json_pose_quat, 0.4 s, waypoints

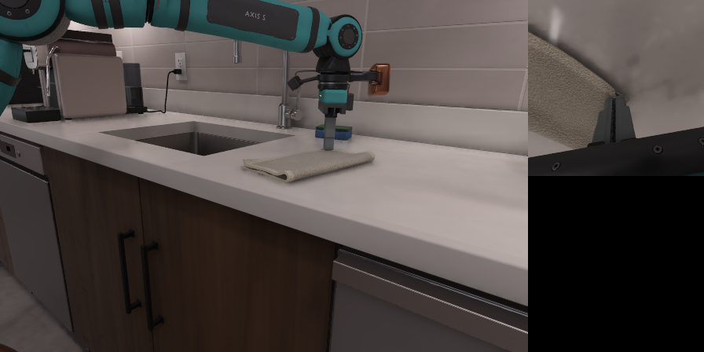R 823 -424 894, 0 0 -100, 82 57 0, 3. Camera 129 -777 1041, 76 59 -28, 62 -79 2
{"arm": {"position": [0.823, -0.424, 0.894], "rotation": [0.002, 0.464, 0.886, -0.001], "gripper": 0.003}}

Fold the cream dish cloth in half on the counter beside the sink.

{"arm": {"rotation": [0.001, 0.465, 0.885, -0.001], "gripper": 0.016}}
